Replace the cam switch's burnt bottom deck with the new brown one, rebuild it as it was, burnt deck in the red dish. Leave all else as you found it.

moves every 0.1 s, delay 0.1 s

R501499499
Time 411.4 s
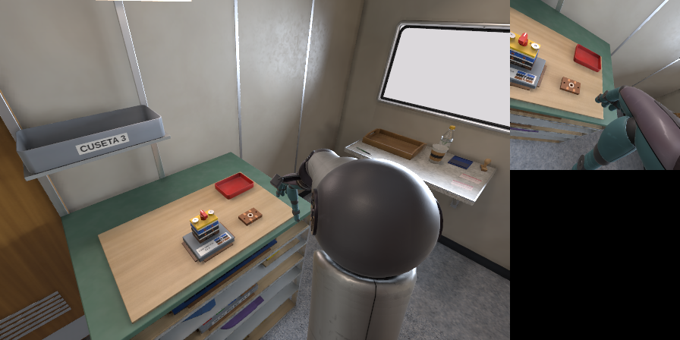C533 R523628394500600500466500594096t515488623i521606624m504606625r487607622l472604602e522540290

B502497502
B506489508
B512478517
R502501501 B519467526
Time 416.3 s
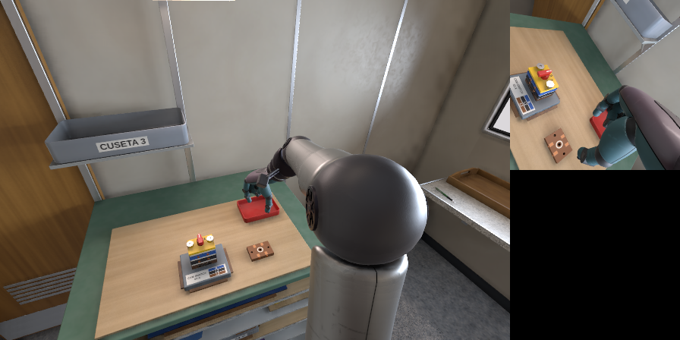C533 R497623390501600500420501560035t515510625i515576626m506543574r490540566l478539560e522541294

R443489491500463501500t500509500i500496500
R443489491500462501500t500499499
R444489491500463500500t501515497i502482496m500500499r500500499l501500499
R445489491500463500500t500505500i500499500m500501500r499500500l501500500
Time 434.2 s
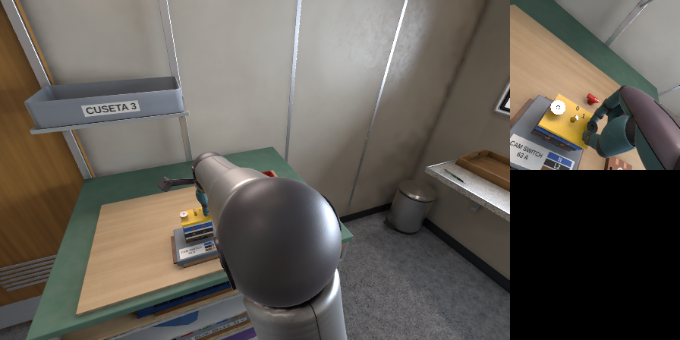C533 R462626387500600500466500594006t518533624i515562625m506545563r490542556l478542551e502541285

R501499499500474501500
R501498499500474501500
R501498499500474501500
R501499500501475500500
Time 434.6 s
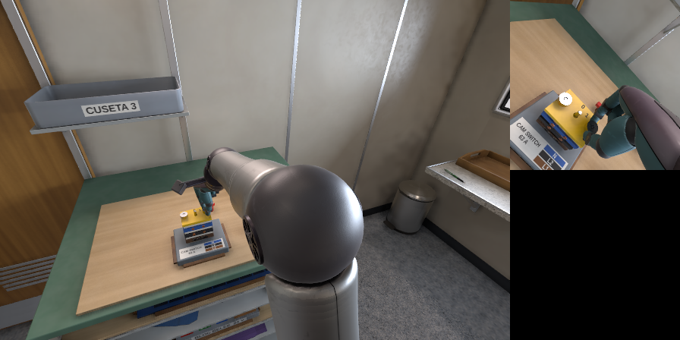C533 R462626387500600499440500580006t517533624i515562625m506545563r490543556l478542551e508541289

R501499500500475500500
R501499499500479500500
hold
hold
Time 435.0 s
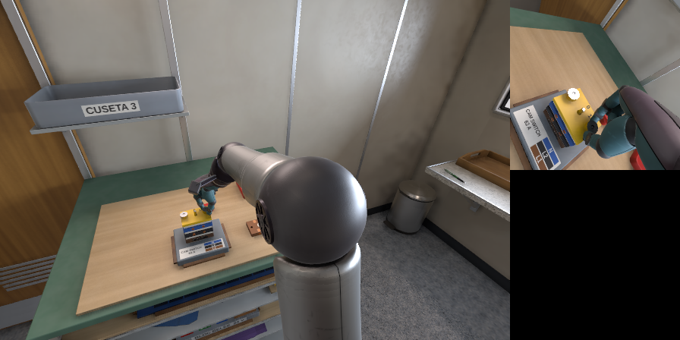C533 R462626387500600500420500560006t517533624i515562625m506545563r490543556l478542551e511542295

Rt499527489i505473488
hold
hold
Rt500514496i502486495
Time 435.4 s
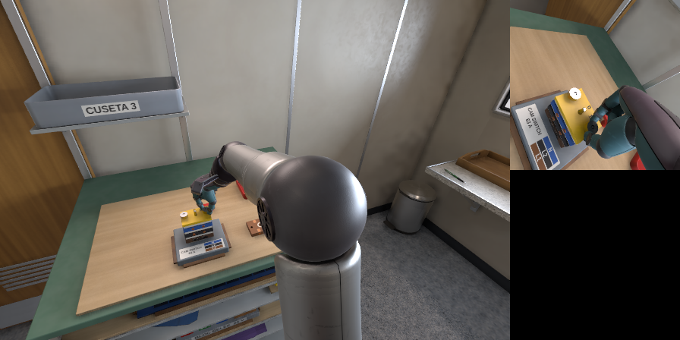C533 R462626387500600500420500559006t515533624i516562625m506545563r490543556l478542551e511542295

R501499500t501500500i499500500
Rt502498500i499502500
Rt501497500i499504500
Rt501491500i500509500m500500502r500499502l500499501
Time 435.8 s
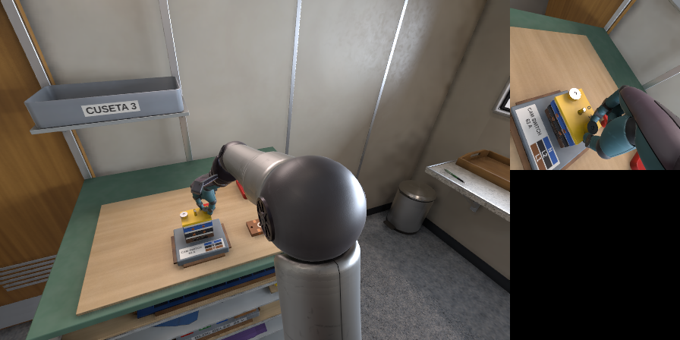C533 R462626387500600500420500559010t516530624i515565626m506545563r490543556l478542551e511542295

R501499499t500490500i500509500m500500504r500498504l501497503
Rt499493500i500505500m500499504r500499503l500499504
Rt499498500m500498508r500499506l500499503
Rm500499507l500499505
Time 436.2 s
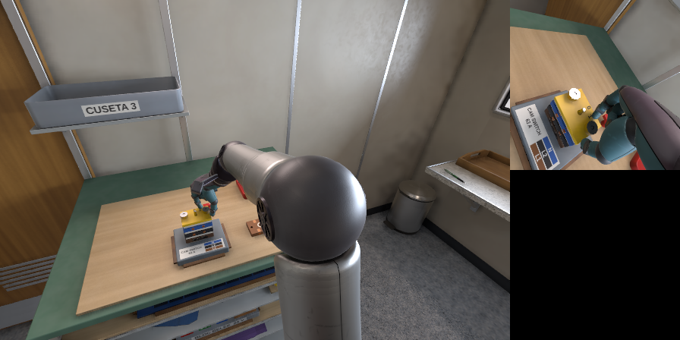C533 R462626387500600500420500559022t516521624i515572626m506544567r490541560l478540554e511542295

Rm500500506r500499505
Rm500500502r500500502l501499504
Rm500500502r500500502
hold
hold
